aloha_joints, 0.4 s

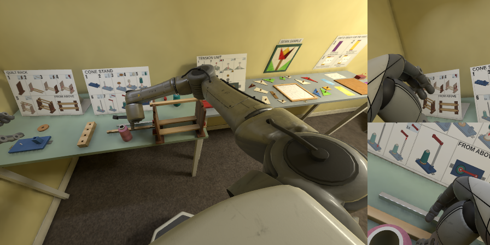R joints 78 32 -89 75 -134 55 -75, 735 -27 45, 10 27 -96, 94 -35 0, 18, tips 15 27 135, 17 74 136, 7 47 80, -11 44 71. L joints 18 55 -14 134 12 -62 73, 632 308 324, 63 -28 -73, -78 -24 -58, 45, tips 14 -20 134, 25 -81 135, 7 -81 135, -11 -82 132. Torso joints 697. Base. Head -30 47. Camera 125 -38 635, 59 -34 -73, -50 -87 0
[0.314, 0.958, -0.252, 2.344, 0.206, -1.089, 1.268, 0.44, 0.014, -0.020, 0.134, 0.025, -0.081, 0.135, 0.007, -0.081, 0.135, -0.011, -0.082, 0.132, 1.366, 0.561, -1.546, 1.307, -2.336, 0.951, -1.314, 0.17, 0.015, 0.027, 0.135, 0.017, 0.074, 0.136, 0.007, 0.047, 0.080, -0.011, 0.044, 0.071, 0.697, 0.000, 0.000, 0.000, -0.522, 0.820]

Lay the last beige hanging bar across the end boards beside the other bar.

[0.314, 0.958, -0.252, 2.345, 0.205, -1.089, 1.268, 0.44, 0.013, -0.020, 0.134, 0.025, -0.082, 0.135, 0.007, -0.082, 0.135, -0.011, -0.082, 0.132, 1.334, 0.531, -1.556, 1.265, -2.368, 0.923, -1.304, 0.06, 0.016, 0.035, 0.135, 0.017, 0.066, 0.136, 0.007, 0.047, 0.080, -0.011, 0.043, 0.071, 0.697, 0.000, 0.000, 0.000, -0.522, 0.820]
